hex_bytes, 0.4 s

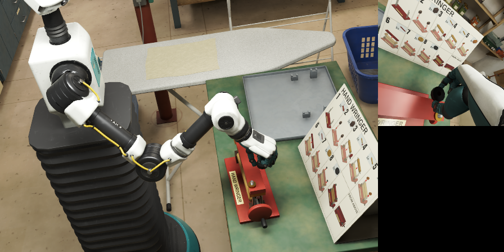R 74 1084 1013, -6 100 0, 99 6 -16, 18, tips 15 24 124, 15 69 125, 6 44 68, -10 41 60, -22 40 54. Base. Camera 1291, -9 66 74, 99 14 0

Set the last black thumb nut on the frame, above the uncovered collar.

802803804800800800F928008008008008008008008008008008008008008008008038007D6
